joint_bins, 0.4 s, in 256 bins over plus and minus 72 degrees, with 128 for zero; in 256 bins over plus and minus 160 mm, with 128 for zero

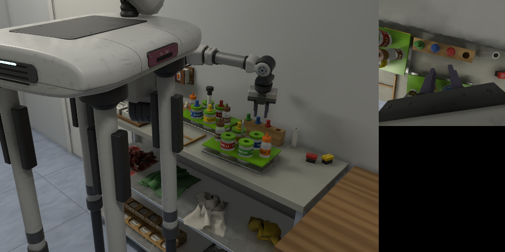R joints -16 105 88 108 88 90 79, 663 -286 137, 24 5 -97, 17 -99 -1, 30. Torso joints 603. Base. Camera -710 -616 709, 82 39 -42, 44 -90 2

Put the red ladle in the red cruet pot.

135 126 132 114 131 126 136 70 128 128 128 128
